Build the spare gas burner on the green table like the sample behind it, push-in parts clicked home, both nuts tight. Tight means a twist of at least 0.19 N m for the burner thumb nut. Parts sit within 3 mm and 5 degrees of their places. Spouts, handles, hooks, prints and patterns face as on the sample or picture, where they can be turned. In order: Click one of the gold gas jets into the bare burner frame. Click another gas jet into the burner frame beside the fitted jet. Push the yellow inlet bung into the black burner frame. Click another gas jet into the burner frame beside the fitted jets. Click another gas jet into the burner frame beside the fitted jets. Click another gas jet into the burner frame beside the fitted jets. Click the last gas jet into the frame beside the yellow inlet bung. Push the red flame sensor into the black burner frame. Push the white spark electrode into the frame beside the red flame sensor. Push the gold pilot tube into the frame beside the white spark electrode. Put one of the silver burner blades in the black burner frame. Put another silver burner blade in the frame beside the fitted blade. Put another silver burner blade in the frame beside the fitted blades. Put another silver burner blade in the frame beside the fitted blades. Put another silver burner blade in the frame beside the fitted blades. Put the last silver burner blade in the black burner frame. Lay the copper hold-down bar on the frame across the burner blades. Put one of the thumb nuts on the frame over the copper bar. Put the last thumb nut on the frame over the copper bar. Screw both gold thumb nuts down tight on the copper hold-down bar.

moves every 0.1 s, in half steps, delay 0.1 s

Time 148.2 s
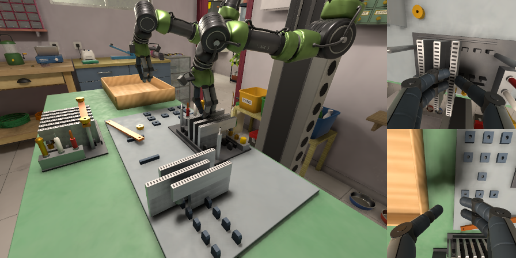C528 R447547451500600500562500422028t500477645i512522646m488523647e533502479 L510561387512598485449519584007t500513645i512489646m488489646e597505396

hold
hold
hold
hold
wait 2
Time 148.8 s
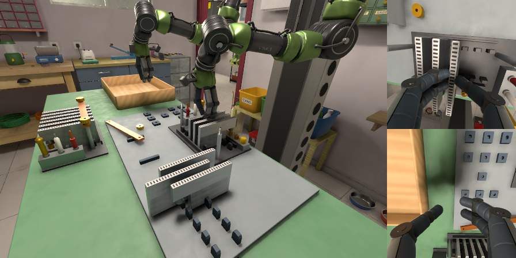C528 R447547451500600500562500422028t500477645i512522646m488523647e533502479 L511562387510598484448519584007t500513645i512489646m488489646e600505397

L502500500
hold
L502500500
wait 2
Lt500493497i500506498m500506497
Lt500499500i500501500m500501500
Lt500501500i500499500m500499500
Lt500503500i500497500m500498500
Lm500498500
hold
Lt500499500
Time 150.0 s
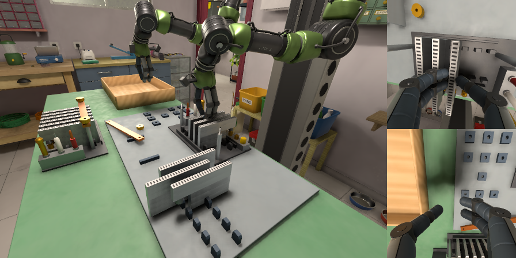C528 R447547451500600500562500422028t500477645i512522646m488523647e533502479 L511562387510598484448519584013t500516645i512486646m488487646e600505397

Lt500499500
L502494501
L502490501
L500480494i500499500m500498500
L498470476t500501500
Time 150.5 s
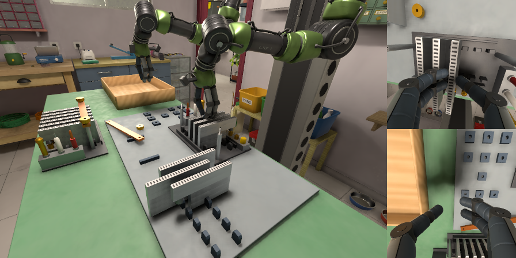C528 R447547451500600500562500422028t500477645i512522646m488523647e533502479 L511561387510598484448519584012t500515645i512486646m488486647e600505397

L493464448i500499500
L487470417i500499500
L480480391498500500500m500499500
L479492377498500499500t500501500
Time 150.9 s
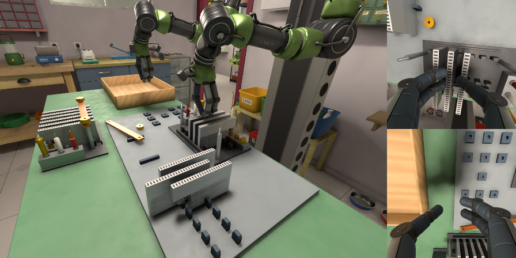C528 R447547451500600500562500422028t500477645i512522646m488523647e533502479 L509556378510598484448519584015t500516645i512485646m488485647e597505395

L478496374i500499500
L478500374498500499500
L478502374t500500501
L478502374
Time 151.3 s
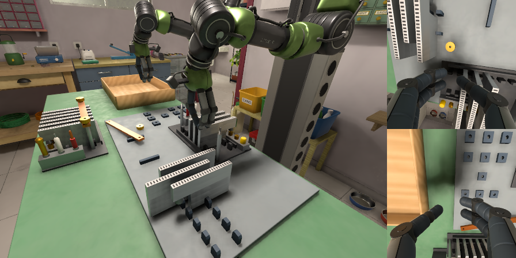C528 R447547451500600500562500422028t500477645i512522646m488523647e533502479 L505556357511598484448520583016t500517645i512484646m488484647e588501388

L478506382498498499500
L482510397
L486514423
L494508454498500500500
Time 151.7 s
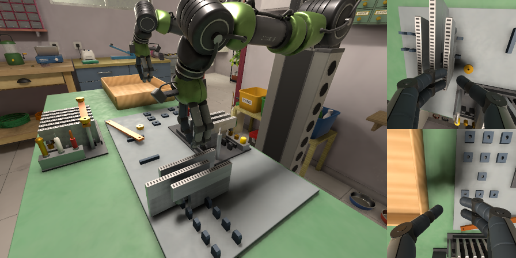C528 R447547451500600500562500422028t500477645i512522646m488523647e533502479 L500558337512598483448521583016t500517646i512484646m488484647e579495377

hold
hold
hold
hold
